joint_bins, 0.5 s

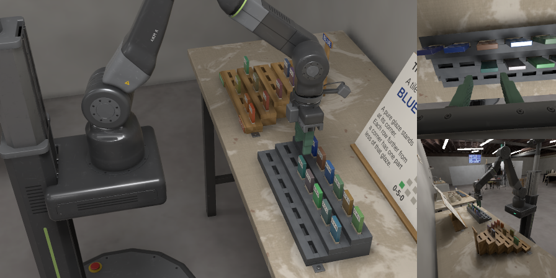R joints 11 37 90 0 53 -12, 515 -157 961, 0 0 -100, 0 -100 0, 45. Torso joints 487. Base. Camera 88 -1206 1802, 14 79 -59, 98 -20 -3

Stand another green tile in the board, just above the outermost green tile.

130 133 128 128 123 126 104 128 128 128 128
